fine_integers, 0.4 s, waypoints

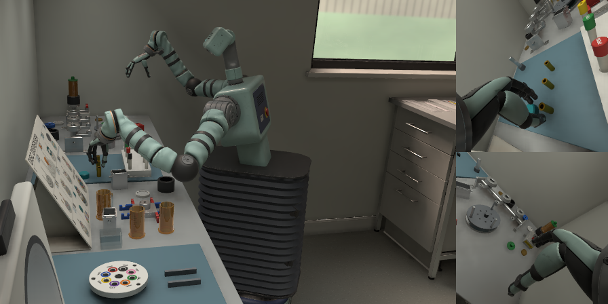R 638 -279 245, 0 0 -100, 87 50 0, 81, tips 13 -10 103, 18 89 104, 3 90 105. L 479 439 63, 1 0 -100, -94 34 -1, 30, tips 12 -18 104, 20 -61 105, 5 -61 105. Base. Camera -341 1992 713, 21 -92 -32, -97 -24 6
63841,-27931,24453,-15739,-27173,-8,8060,1266,-1036,10330,1782,8900,10427,341,8964,10527,47907,43886,6345,-18044,25682,-82,3025,1235,-1772,10437,1968,-6061,10539,524,-6053,10535,0,0,0

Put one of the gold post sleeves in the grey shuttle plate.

63848,-27960,24460,-15737,-27175,-27,8060,1258,-1031,10331,1784,8896,10429,337,8961,10529,48023,43494,5608,-18080,25667,-26,3064,1256,-1772,10438,1965,-6067,10537,521,-6078,10530,-9,8,-3
